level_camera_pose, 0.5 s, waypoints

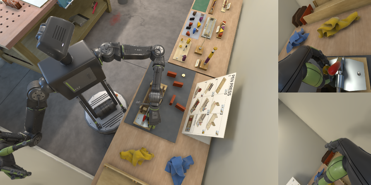R -449 607 -8, 99 9 13, 14 -5 -99, 96, tips 15 -12 123, 21 106 124, 4 106 125, -13 107 122, -28 104 102. L 53 979 205, -14 99 -2, -15 -1 99, 25, tips 22 -27 124, 25 -67 125, 5 -65 124, -9 -41 60, -21 -39 54. Base. Camera 1030, -2 92 40, 100 2 0
R388652248599509513514495401096t500500500i500500500m500500500r500500500l500500500 L513745301486599498485499599025t500500500i500500500m500500500r500500500l500500500 B500500500

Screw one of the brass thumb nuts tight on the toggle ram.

L513745301488599493446500584026t494501500i499500500m501499501r500501503l500501503
